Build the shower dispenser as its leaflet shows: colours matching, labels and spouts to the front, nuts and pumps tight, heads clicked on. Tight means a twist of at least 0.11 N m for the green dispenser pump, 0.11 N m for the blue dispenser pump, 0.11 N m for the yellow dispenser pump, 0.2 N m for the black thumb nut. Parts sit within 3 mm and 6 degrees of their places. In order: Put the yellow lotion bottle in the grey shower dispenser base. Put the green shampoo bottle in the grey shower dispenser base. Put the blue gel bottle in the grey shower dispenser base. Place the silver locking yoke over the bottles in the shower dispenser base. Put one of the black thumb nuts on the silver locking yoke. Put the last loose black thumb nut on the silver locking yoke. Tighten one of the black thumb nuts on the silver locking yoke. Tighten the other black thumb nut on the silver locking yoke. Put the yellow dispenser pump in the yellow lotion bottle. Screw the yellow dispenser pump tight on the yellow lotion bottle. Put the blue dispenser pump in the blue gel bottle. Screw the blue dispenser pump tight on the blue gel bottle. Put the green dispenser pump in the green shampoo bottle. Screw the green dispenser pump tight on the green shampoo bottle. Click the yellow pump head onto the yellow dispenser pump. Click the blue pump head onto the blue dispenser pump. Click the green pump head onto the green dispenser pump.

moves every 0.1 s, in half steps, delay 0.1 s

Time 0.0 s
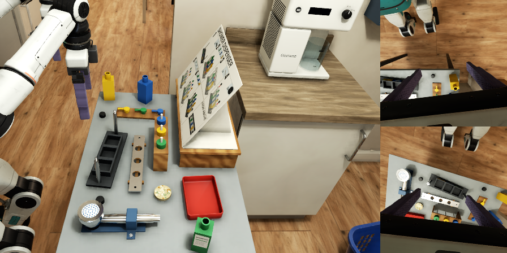C540 R441633426500600500481500598128e411599366 L396641510500600500480500598128e352607560

hold
R500496500 L500496500
R500484500e500484500 L500484500e500484500
R500468500e500468500 L500468500e500466500
R500456500e500458500 L500456500e500458500
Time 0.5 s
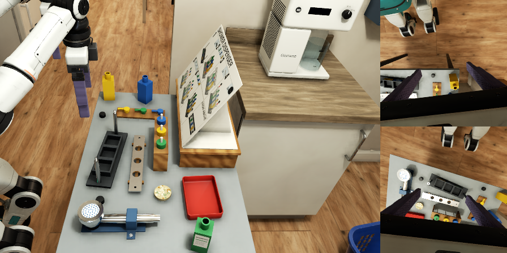C540 R441629426500600500481500598128e411596366 L396637510500600500480500598128e352603560

R500448500e498454504 L500448500e501454498
R500454500e499456502 L500454500e501456498
R500458500e500458500 L500458500e500460500
R500460500e500458500 L500460500e500460500
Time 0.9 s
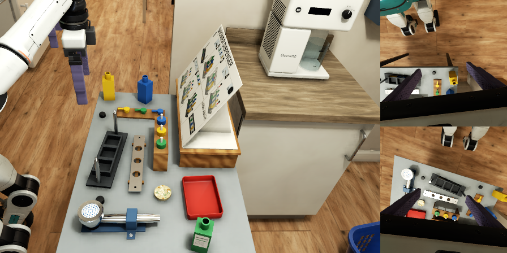C540 R441619426500600500481500598128e410586366 L396626510500600500481500598128e352594560

R500460500e500460500 L500460500e500460500
R500462500e500462500 L500462500e500462500
R500464500e500462500 L500464500e500462500
R500466500e501464498 L500468500e499464502
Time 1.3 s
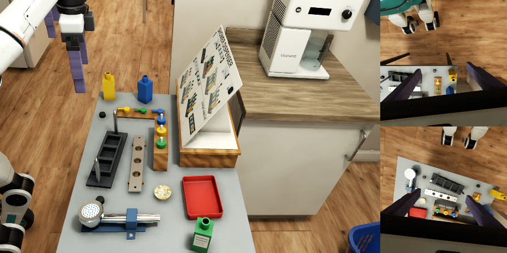C540 R441610426500600500481500598128e410577366 L396617510500600500480500598128e352585560

R500476500e502470494 L500476500e498468504
R500490500 L500488500
hold
hold
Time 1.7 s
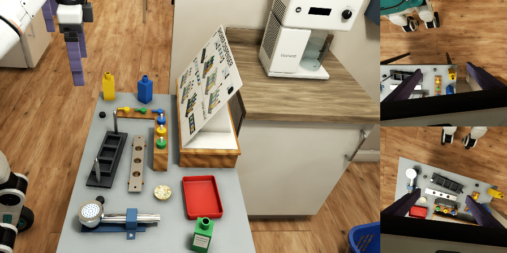C540 R441607426500600500481500598128e411573366 L396614510500600500480500598128e352581560

hold
hold
B501500499
B508500490
B520500473
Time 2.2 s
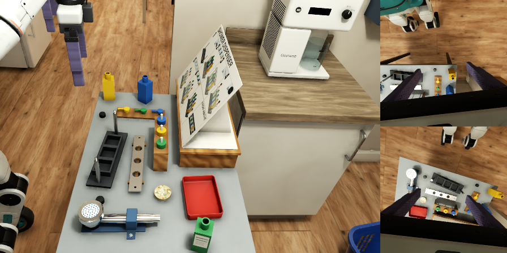C540 R442607425500600500482500598128e411573365 L398614510501600500482500598128e355581560

L505502498 B532499456
R508504497 B541498444
L505502498 B545497440
R499500497 B542498444
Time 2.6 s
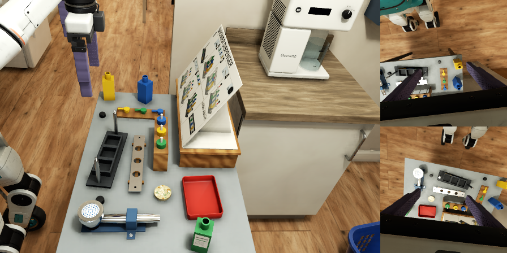C540 R454607410500600500496500600128e416573353 L422614499500600500495500600128e391581554

B534498454
B522499469
B510500488
R496496505 L494498504 B510500509
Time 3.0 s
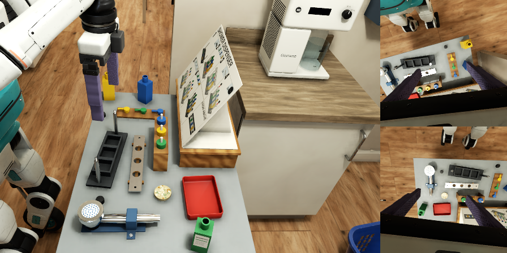C540 R464607394500600500508500600128e418573344 L444614487500600500508500600128e414581548

B523500527
B537501539
R513508501 L511504500 B543502543
B537502537
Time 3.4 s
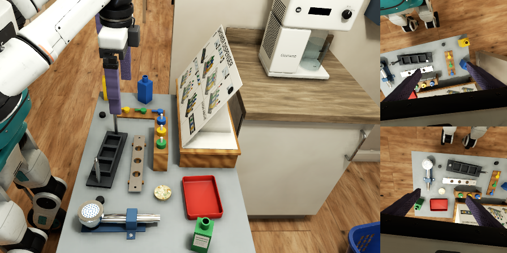C540 R482607407500600500497500600128e441573353 L451614497500600500497500600128e415581554

B523501523
hold
R493496495
L497498497
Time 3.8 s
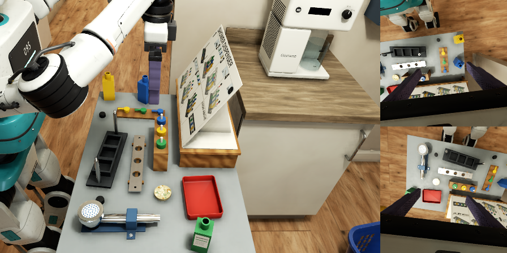C540 R488607413500600500493500600128e450573357 L454614502500600500493500600128e416581557

hold
hold
hold
hold
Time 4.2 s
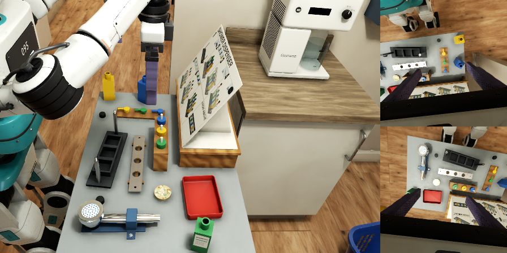C540 R488607412500600500493500600128e450573356 L454614501500600500493500600128e416581557

hold
hold
R515522480500502500460e494500482 L488528514500506500460e475506518
R530546459500504500460e487498464 L474556530500512500460e450512537
R540562445500508500460e484496456 L468576541500520500460e436528545
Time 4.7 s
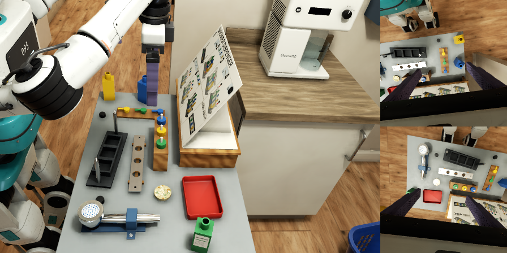C540 R490611409500600500494500600128e449573353 L452619503500600500496500600128e410582561

R546570437500512500500e487508458 L464586545500530500500e436546545
R549574434500514500463 L460592548500540500460e435556540
R549576434500516500500 L460592548500546500469
R549576434501520498500 L462590549499548502500
